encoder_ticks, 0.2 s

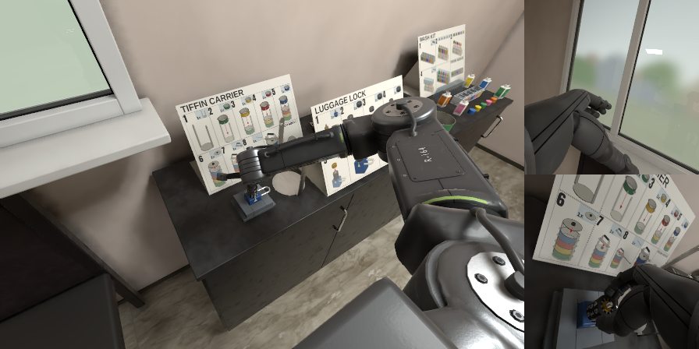R joints 83 52 -110 105 39 -72 106, 537 -268 91, 1 2 -100, 82 -57 -1, 29, tips 12 18 104, 20 60 105, 5 59 105, -8 36 47, -18 35 43. L joints 74 114 -13 131 90 -65 98, 339 359 638, 80 -39 -46, -57 -75 -34, 81, tips 13 10 103, 18 -89 104, 3 -89 105, -11 -90 102, -24 -88 86. Torso joints 790. Base. Head -32 46. Camera 121 -42 635, 59 -37 -72, -53 -85 0
2993,2636,798,3247,2496,1231,3259,29,12,18,104,20,60,105,5,59,105,-8,36,47,-18,35,43,2892,3347,1902,3534,3074,1310,3164,81,13,10,103,18,-89,104,3,-89,105,-11,-90,102,-24,-88,86,790,0,0,2048,1685,2572

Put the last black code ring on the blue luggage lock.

3055,2680,806,3301,2532,1237,3169,36,12,14,104,20,64,105,5,64,105,-8,36,48,-18,34,43,2892,3347,1903,3533,3076,1309,3163,81,13,10,103,18,-89,104,3,-89,105,-11,-90,102,-24,-88,86,789,0,0,2048,1685,2572
